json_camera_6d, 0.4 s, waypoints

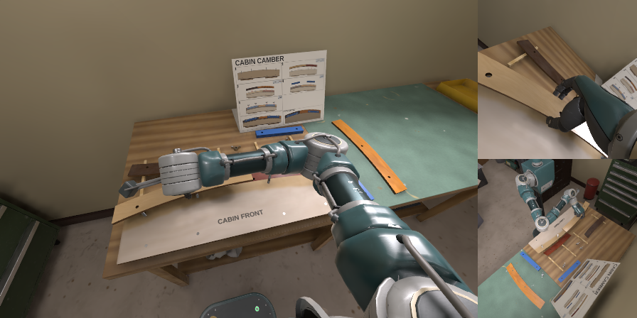R -156 80 547, 1 64 77, -35 -72 60, 46, tips 15 14 124, 24 75 125, 6 75 125, -10 43 56, -22 42 51. Base. Head -13 50. Camera 568, 0 -64 -76
{"arm": {"position": [-0.156, 0.080, 0.547], "rotation": [-0.938, 0.272, -0.216, -0.347, -0.720, 0.601], "gripper": 0.046, "thumb": [0.015, 0.014, 0.124], "index": [0.024, 0.075, 0.125], "middle": [0.006, 0.075, 0.125], "ring": [-0.010, 0.043, 0.056], "little": [-0.022, 0.042, 0.051]}, "base": [0.000, 0.000, 0.000], "head": [-0.228, 0.868]}

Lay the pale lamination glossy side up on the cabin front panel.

{"arm": {"position": [-0.156, 0.084, 0.552], "rotation": [-0.941, 0.265, -0.212, -0.339, -0.721, 0.604], "gripper": 0.031, "thumb": [0.017, 0.038, 0.120], "index": [0.022, 0.063, 0.123], "middle": [0.006, 0.064, 0.122], "ring": [-0.011, 0.043, 0.055], "little": [-0.021, 0.041, 0.052]}, "base": [0.000, 0.000, 0.001], "head": [-0.228, 0.868]}
